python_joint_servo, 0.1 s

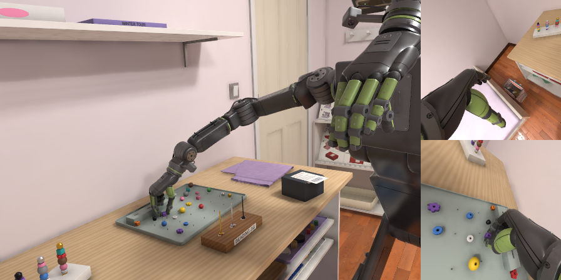R joints 47 66 -66 71 66 -34 20, 535 -501 24, 0 0 -100, 99 -13 0, 2, tips 15 34 124, 16 59 125, 7 43 72, -9 40 65, -21 39 58. L joints 81 42 -41 105 60 -110 43, 509 227 403, 0 0 -100, -100 0 0, 96, tips 15 12 123, 21 -106 124, 4 -106 125, -13 -107 122, -28 -104 102. Torso joints 442. Base. Camera 934 502 511, -51 -83 -22, -84 53 -7
right.servo_j([0.818, 1.145, -1.149, 1.246, 1.154, -0.591, 0.343])
right.gripper.move(0.002)
right.move_thumb(0.015, 0.034, 0.124)
right.move_index(0.016, 0.059, 0.125)
right.move_middle(0.007, 0.043, 0.072)
right.move_ring(-0.009, 0.040, 0.065)
right.move_little(-0.021, 0.039, 0.058)
left.servo_j([1.413, 0.728, -0.711, 1.829, 1.052, -1.921, 0.751])
left.gripper.move(0.096)
left.move_thumb(0.015, 0.012, 0.123)
left.move_index(0.021, -0.106, 0.124)
left.move_middle(0.004, -0.106, 0.125)
left.move_ring(-0.013, -0.107, 0.122)
left.move_little(-0.028, -0.104, 0.102)
torso.move(0.442)
base.move(0.000, 0.000, 0.000)

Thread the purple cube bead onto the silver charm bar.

right.gripper.move(0.000)
right.move_thumb(0.016, 0.043, 0.122)
right.move_index(0.017, 0.052, 0.123)
right.move_middle(0.007, 0.043, 0.070)
right.move_ring(-0.009, 0.040, 0.062)
right.move_little(-0.021, 0.039, 0.056)
